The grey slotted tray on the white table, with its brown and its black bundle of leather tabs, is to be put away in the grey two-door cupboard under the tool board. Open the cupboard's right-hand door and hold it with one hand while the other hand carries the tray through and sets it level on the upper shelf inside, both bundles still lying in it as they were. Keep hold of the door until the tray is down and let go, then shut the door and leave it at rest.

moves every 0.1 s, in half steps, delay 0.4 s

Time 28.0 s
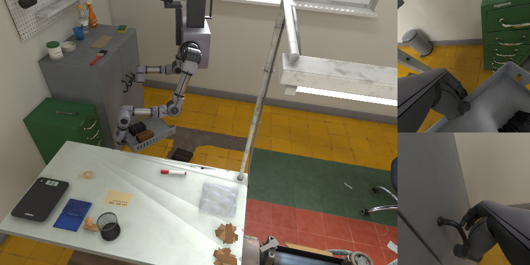C544 R361838760429567523530500595040t515520624i523574625m505574625r487575622l466575609e466788740 L387833569527591532578460548000t516461623i521446625m505446626r489451621l472451609e470780594

Rt500504500i500495500m500496500r500495500l501495500 L517498511504510494500
Rt500504500i500495500r500495500 L530500519505518496500
Rt500504500i500495500m500496500r500495500l501495500 L539502527505524496500t503469485r500505497
Rt500503500i500495500m500496500r500495500l501495500 L550504534504528494500
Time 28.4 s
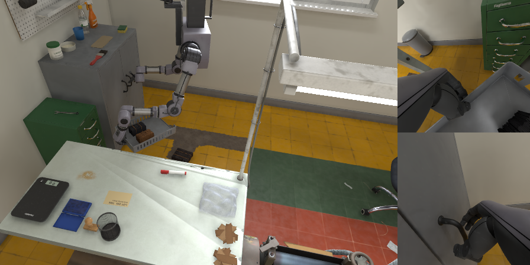C544 R361838760429567523530500595040t515520624i523574625m505574625r487575622l466575609e465788740 L387833568527591532578460548000t516461623i521446625m505446626r489451621l472451609e469780594

Rt500503500i500495500m500496500r500495500l501495500 L557504537504534494500
Rt500503500i500495500m500496500r500495500l501495500 L561504540504536494500
Rt500504500i499495500m500496500r500495500l501495500 L563504542504538494500
Rt500504500i499495500m500496500r500495500l501495500 L563504542504538494500
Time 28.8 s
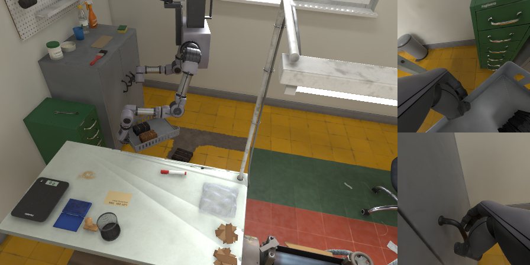C544 R360838760429567523530500595031t515524624i522569625m505570625r487569622l467570609e465788740 L393834572530591529583460538000t516461623i521446625m505446626r489451621l472451609e476782594

Rt500504500i499494500m500496500r500495500l501495500 L562504540504538494500
Rt500504500i499494500m500496500r500495500l501495500 L561504536504538494500
Rt500504500i499494499m500496500r500494500l501495500 L561506536504540494500
Rt500504500i499494499m500496500r500494500l501494500 L563506535504538492500
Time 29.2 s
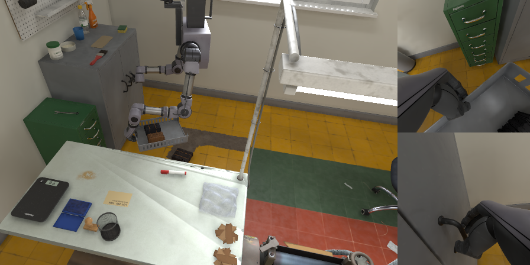C544 R361838760429567523530500595022t515527624i522563626m505565625r488563622l469563609e465788740 L406835580537591520590460516000t516461623i521446625m505446626r489450621l472451609e488785596

Rt500504500i500495500m500498500r501494500l501495500 L560504534502538493500
Rt500504500i500501500m500501500 L560504532502538493500
Rt500504500 L557504531502538493500
R505500496498498501500t500505500 L557504529500538494500
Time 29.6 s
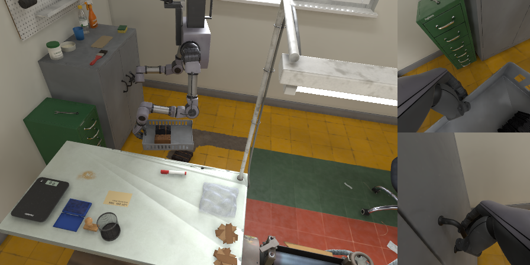C544 R360838760429567523530500595011t515532624i521556625m505560625r488557622l470557610e465788740 L419837588540591510591461490000t516461623i521446625m505446626r489450621l472451609e500786597

R512500498500496500500t501506498i499494498m500497499r500499500l500499500 L559504528500538494500
R519500500500492500500t502516494i499487496m500493498 L559504528500538494500
R525502500500492500500t503526488i499482494m500491497 L560502526500538494500
R540502499500488500500t504533483i498480491m500491496 L561502523500538494500
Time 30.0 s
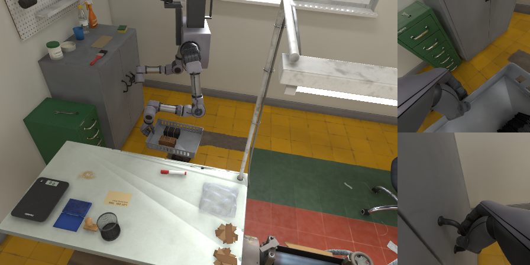C544 R361838761429567523530500595006t515535624i521554626m505560625r489551622l471552610e465788741 L431838595541591501586461468000t515461623i521446625m505446626r489450621l472451609e511785601

R555502500500484500500t504536480i498479490 L562504521498538494500
R567502504500478500500t505536479i498478489m500491495 L560504521498538494500
R571502509500474500500t505535480m500490495 L556504521498538494500
R572502513500472500500t505534481m500489495 L553502520496538495500
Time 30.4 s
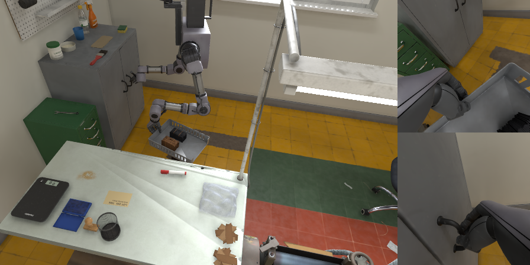C544 R362838760428566519526500597004t516537624i521554626m505558625r489550622l471551610e470789742 L443840601539591488572462442000t515461623i521446625m505446626r489450621l472451609e520784605

R572500518500472500500 L553502518496538495500m500520487r500505498
R573500521500472500500 L552502516496538495500
R572502524501472502500 L551502514495538498500
R569502527501472502500 L551502514495538498500
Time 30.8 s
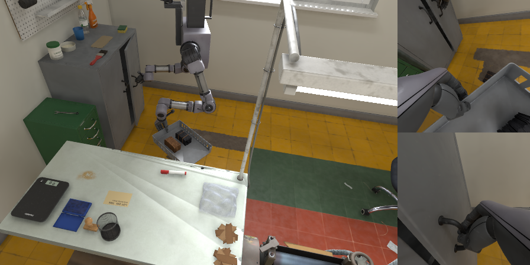C544 R373838760426567511514500599001t515540623i521553625m505559625r489550622l471551610e486789750 L454841605534592480556463426000t515461623i521447625m505446626r489450621l472451609e528782611

R568500531500472500500 L551502512495538498500
R567500534500472500500 L548502509495538498500
R564500537500472500500 L545502508495538498500
R562502540500472500500 L547502507495538498500
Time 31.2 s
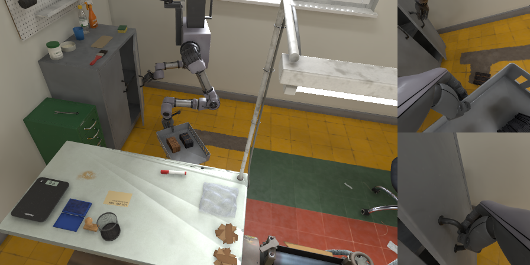C544 R390838764426567494492500600001t515540623i521553625m505559624r489550622l471551610e502782765 L467842609526592471530464412000t515461623i521447625m505446625r489450621l472451609e535780618

R559502543498472501500 L546500505493538498500
R558502546498472501500 L543500502494538500500
R557502548500472500500 L542502500494538500500
R554502551500472500500 L542502498494538500500
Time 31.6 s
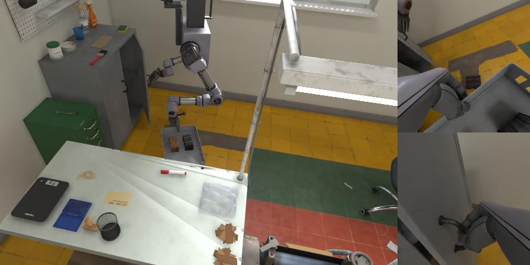C544 R404838771429567479472500596001t515540623i521553625m505559624r489550622l471551610e512768783 L477843612517593466505465407000t515461623i521447625m505446625r489450621l472451609e541777625

R551502554501472502500 L542500498494538500500
R547502558501472502500 L541500496494538500500
R544502561501474502500 L540500494494538502500
R540502560500474500500 L538500493494538502500
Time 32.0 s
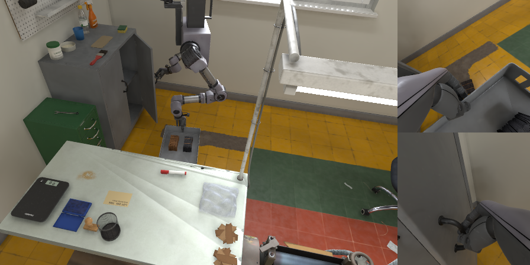C544 R416838780435567464453500588001t515540623i521553625m505559624r489551622l471551610e514752799 L486844613506593463479465409000t515461624i521447625m505446625r489450621l472451609e547773632

R535502560501474502500 L535498492494536502500
R528502558501476502500t505533482i498478489m500489496r500499499 L527498493493532505500
R525500553501480502500 L524498490493530505500
R520500552501482502500 L522498490495528504500
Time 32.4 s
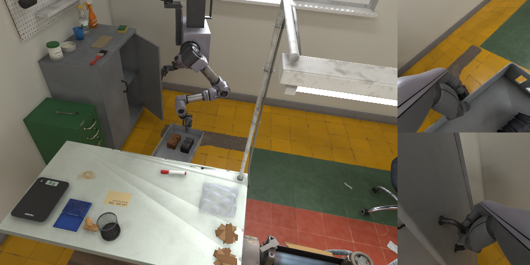C544 R427838792443567452436500576001t515540623i521553625m505559624r489550622l471551610e514740807 L494845613496593464455466418000t515461624i521447625m505446625r489450621l472451609e552768637

R519500555499480503500 L523498488495530504500
R518500557499478503500 L523498488495532504500
R515502562499474503500 L521500486495534504500
R513502563499474503500 L518500485496534506500
